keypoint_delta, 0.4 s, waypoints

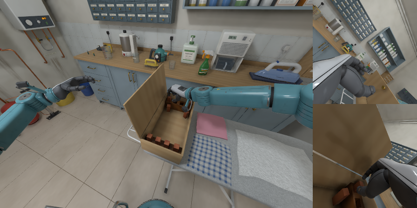R 91 400 486, -23 89 40, -54 -46 71, 14, tips 15 27 124, 15 67 126, 6 43 74. L -309 250 402, 98 -13 -13, -13 0 -99, 47, tips 15 -16 124, 21 -78 126, 4 -78 125. Base. Head 6 43. Camera 1397, 0 68 73, 100 0 0

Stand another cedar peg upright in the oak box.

R491501483524494524511504499t500500500i500500500m500500500 L500500500499499495500499504t500500500i500499500m500500500 B500500500
